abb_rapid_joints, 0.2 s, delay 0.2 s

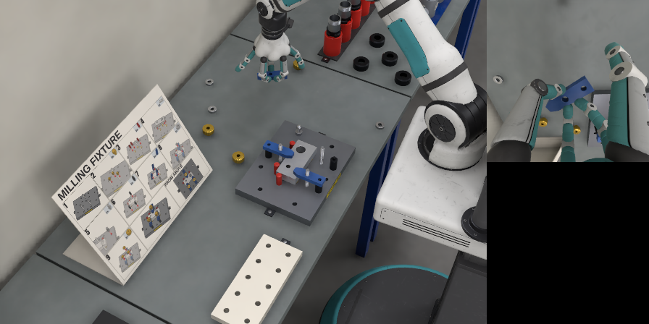R joints 22 44 90 0 46 -142, 610 -226 124, 1 -1 -100, -50 87 -1, 23, tips 0 -20 146, 89 -29 145, 11 16 145, -11 16 145, -95 -31 143. Torso joints 772. Base. Camera -4 1153 1497, 30 -58 -76, -90 -44 -2
MoveAbsJ [22.3,43.5,90.1,-0.3,45.8,-142.1], vmax, fine, tool0;
g_MoveTo 23.3;
Set_thumb [0.0,-19.8,146.0];
Set_index [89.3,-28.6,144.9];
Set_middle [11.2,16.0,145.2];
Set_ring [-11.3,16.0,144.8];
Set_little [-95.0,-30.9,143.2];
Set_torso [771.8];
Set_base [0.0,0.0,0.0];

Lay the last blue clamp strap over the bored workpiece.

MoveAbsJ [19.6,32.2,109.7,-0.1,37.9,-128.8], vmax, fine, tool0;
g_MoveTo 8.6;
Set_thumb [0.0,1.8,132.3];
Set_index [89.5,-28.5,144.8];
Set_middle [8.2,-2.0,135.2];
Set_ring [-9.3,-1.0,135.8];
Set_little [-100.6,-33.0,139.3];
Set_base [0.2,0.0,0.0];
